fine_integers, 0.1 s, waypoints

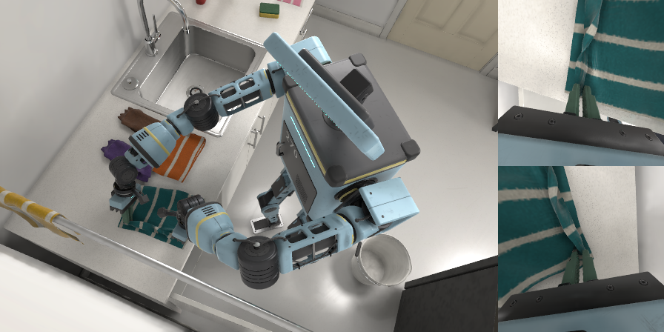R 656 -63 934, 22 43 -87, 60 65 47, 8. L 495 59 932, 26 9 -96, -65 -72 -24, 8. Base. Camera 469 400 2173, -21 -38 -90, -94 33 7
65641,-6307,93449,10439,27960,7726,809,49470,5918,93170,-27344,10843,-3038,770,0,0,0

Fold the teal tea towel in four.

65950,-5811,93664,10272,27771,8133,2009,50187,6694,93394,-27289,10777,-3066,2170,-16,-3,-2
